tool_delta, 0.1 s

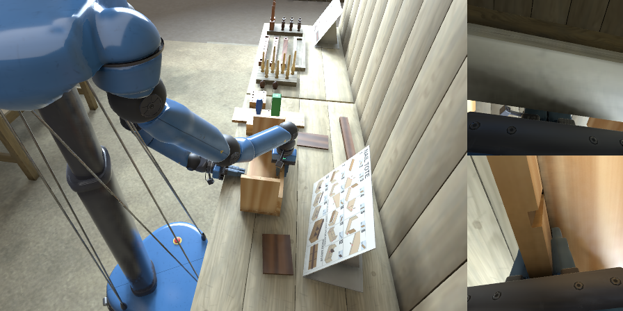R 198 940 869, 0 100 -1, -99 0 17, 20. L 31 974 899, 98 13 -17, 17 0 99, 6. Base. Camera 993, 0 69 72, 100 1 0

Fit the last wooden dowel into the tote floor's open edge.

R502507503499500500480 L497501507501499501515 B500500500
